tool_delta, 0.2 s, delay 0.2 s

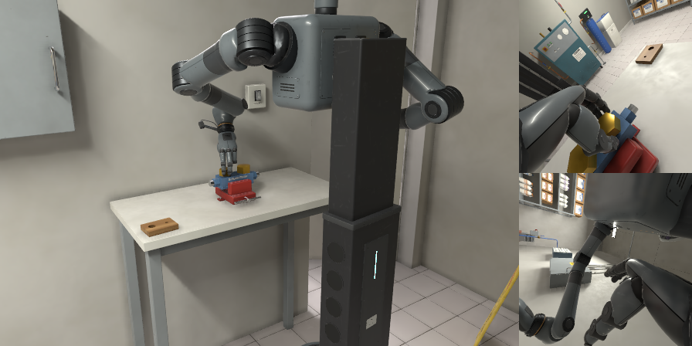R 147 191 1525, -94 12 32, -32 -67 -67, 96, tips 17 -13 122, 29 106 123, 6 107 125, -18 107 121. L -134 451 1539, 0 100 0, -22 1 98, 44, tips 17 -17 124, 26 -77 125, 6 -77 125, -13 -41 61. Base. Camera 1420, 0 29 96, 100 1 0

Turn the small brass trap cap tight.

R500501500t500500500 L502500501500500400501t500500500i500500500m500501500r500501505 B500500500
